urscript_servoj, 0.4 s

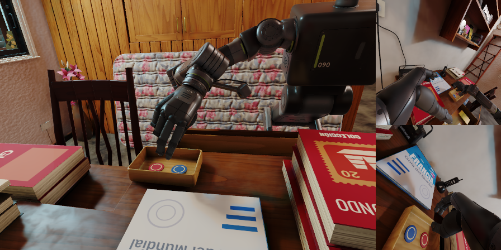R joints 37 66 -14 115 29 -79 29, 547 -470 785, 13 -40 -91, 97 -12 19, 24, tips 15 27 124, 23 66 125, 6 67 125, -10 40 66, -22 39 60. L joints 88 34 -27 117 -93 73 -104, 456 20 1091, -21 -85 -49, -94 31 -12, 96, tips 15 12 123, 21 -106 124, 4 -106 125, -13 -107 122, -28 -104 102. Torso joints 120. Camera 945 -339 1024, -89 -20 -41, -19 98 -5
servoj([0.6537, 1.1558, -0.2410, 2.0113, 0.5108, -1.3705, 0.5002]) # right
rq_move(190) # right
set_thumb([0.015, 0.027, 0.124]) # right
set_index([0.023, 0.066, 0.125]) # right
set_middle([0.006, 0.067, 0.125]) # right
set_ring([-0.010, 0.040, 0.066]) # right
set_little([-0.022, 0.039, 0.060]) # right
servoj([1.5426, 0.5877, -0.4720, 2.0474, -1.6295, 1.2804, -1.8126]) # left
rq_move(0) # left
set_thumb([0.015, 0.012, 0.123]) # left
set_index([0.021, -0.106, 0.124]) # left
set_middle([0.004, -0.106, 0.125]) # left
set_ring([-0.013, -0.107, 0.122]) # left
set_little([-0.028, -0.104, 0.102]) # left
set_torso([0.120])

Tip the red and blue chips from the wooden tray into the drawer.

servoj([0.8787, 1.0651, -0.4220, 1.9183, 0.4980, -1.5369, 0.2588]) # right
set_little([-0.021, 0.039, 0.060]) # right
servoj([1.5430, 0.5879, -0.4714, 2.0485, -1.6290, 1.2805, -1.8117]) # left
